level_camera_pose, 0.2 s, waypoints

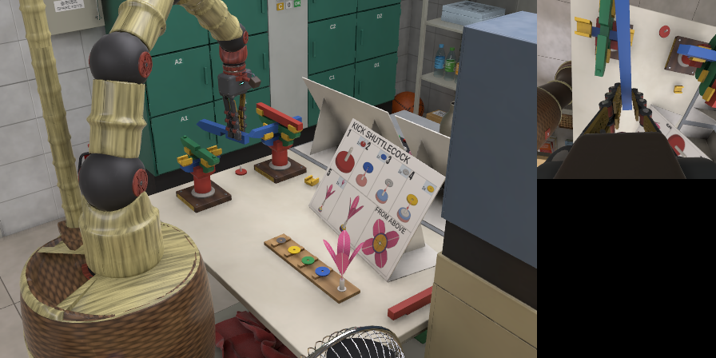R -111 731 1660, 0 100 0, 66 0 75, 19. Base. Camera 983, -1 47 88, 100 3 0
R472683665500600500566500575019 B500500500

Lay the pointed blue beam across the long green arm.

R469683669499600500544500590011
